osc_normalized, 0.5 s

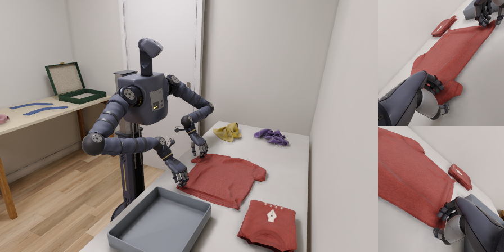R 413 -236 31, 4 0 -100, 100 1 4, 26, tips 15 26 124, 21 67 125, 4 67 125, -13 68 121, -28 70 109. L 367 63 30, 6 -1 -100, -96 28 -6, 34, tips 15 -22 125, 21 -71 125, 4 -72 125, -12 -72 122, -27 -74 109. Base. Camera 939 -1148 742, -43 82 -36, 88 47 2

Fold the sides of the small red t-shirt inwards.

[0.000, -0.004, -0.087, 0.000, 0.000, 0.000, 0.46, 0.000, 0.000, 0.000, 0.000, 0.000, 0.000, 0.000, 0.000, 0.000, 0.000, 0.000, 0.000, 0.000, 0.000, 0.000, -0.002, -0.005, -0.082, 0.000, 0.000, 0.000, 0.29, 0.000, 0.000, 0.000, 0.000, 0.000, 0.000, 0.000, 0.000, 0.000, 0.000, 0.000, 0.000, 0.000, 0.000, 0.000, 0.000, 0.000, 0.000]
